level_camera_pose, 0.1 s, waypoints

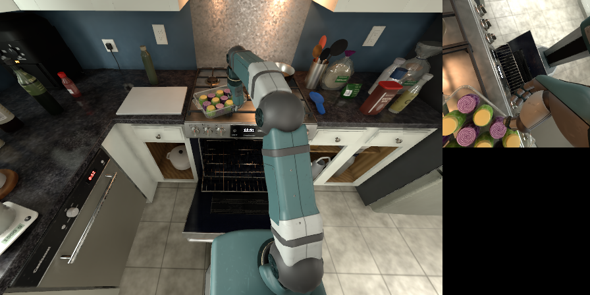R 52 473 693, -28 73 62, 33 68 -65, 34, tips 15 22 124, 23 71 125, 6 71 125. Base. Head 0 50. Camera 1539, 0 77 64, 100 0 0
R513618423472573562533568435034t500500500i500500500m500500500 B500500500 E500500

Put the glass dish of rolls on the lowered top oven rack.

R510621431473573563532568435034
